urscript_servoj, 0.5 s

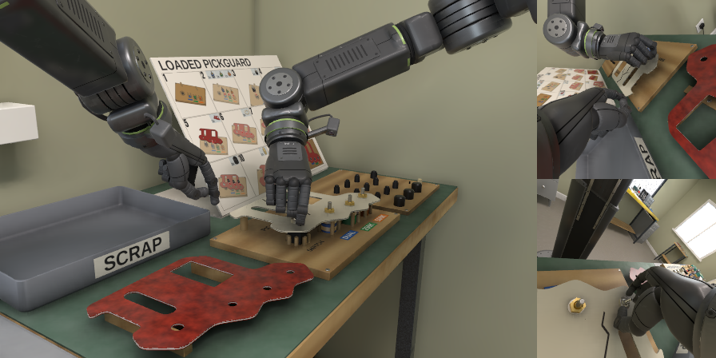R joints 67 5 -102 56 121 -73 -107, 432 42 29, -6 4 -100, -83 55 7, 11, tips 14 23 91, 15 57 92, 6 36 62, -8 34 55, -18 33 50. L joints 71 55 -103 96 98 -30 -48, 496 191 65, 13 4 -99, -27 96 0, 0, tips 28 -66 80, 24 -92 102, 5 -33 54, -8 -32 50, -19 -32 46. Torso joints 850. Base. Camera -68 461 273, 78 -57 -26, -59 -81 1
servoj([1.1711, 0.0924, -1.7719, 0.9704, 2.1081, -1.2745, -1.8663]) # right
rq_move(221) # right
set_thumb([0.014, 0.023, 0.091]) # right
set_index([0.015, 0.057, 0.092]) # right
set_middle([0.006, 0.036, 0.062]) # right
set_ring([-0.008, 0.034, 0.055]) # right
set_little([-0.018, 0.033, 0.050]) # right
servoj([1.2459, 0.9639, -1.7903, 1.6836, 1.7040, -0.5164, -0.8312]) # left
rq_move(255) # left
set_thumb([0.028, -0.066, 0.080]) # left
set_index([0.024, -0.092, 0.102]) # left
set_middle([0.005, -0.033, 0.054]) # left
set_ring([-0.008, -0.032, 0.050]) # left
set_little([-0.019, -0.032, 0.046]) # left
set_torso([0.850])
set_base([0.000, 0.000, 0.0000])

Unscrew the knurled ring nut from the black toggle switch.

servoj([1.2224, 0.3555, -1.8799, 1.4460, 1.9518, -0.6134, -1.0690]) # right
rq_move(214) # right
set_thumb([0.014, 0.021, 0.090]) # right
set_index([0.014, 0.058, 0.092]) # right
set_ring([-0.008, 0.034, 0.056]) # right
servoj([1.2442, 0.9649, -1.7897, 1.6834, 1.7063, -0.5152, -0.8349]) # left
rq_move(254) # left
set_thumb([0.027, -0.066, 0.080]) # left
set_ring([-0.008, -0.032, 0.049]) # left
set_little([-0.018, -0.032, 0.046]) # left
set_base([0.000, 0.000, 0.0001])
